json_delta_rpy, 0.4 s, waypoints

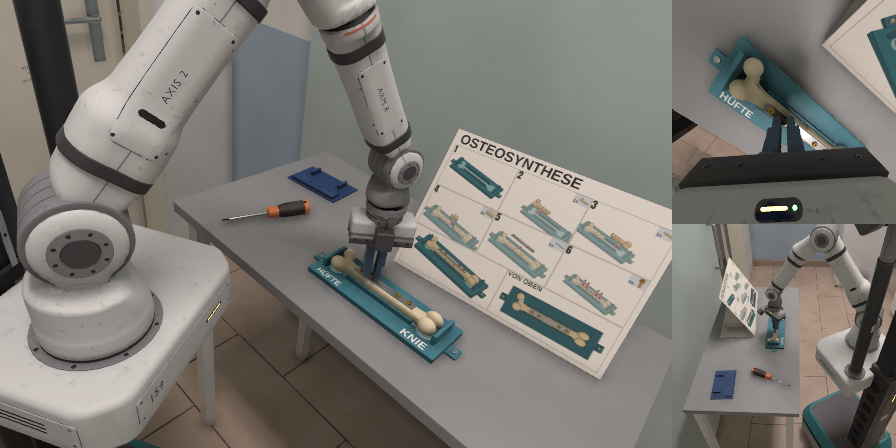R 389 313 55, 0 0 -100, 96 29 0, 7. Base. Camera 433 -363 596, -15 82 -56, 96 26 12

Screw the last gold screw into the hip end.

{"arm": {"position": {"x": -0.1, "y": 0.2, "z": -0.2}, "rotation": {"roll": -0.2, "pitch": -0.1, "yaw": -55.7}, "grip": 0.00}, "base": {"forward": -0.2, "left": 0.0, "turn_left": 0.0}}
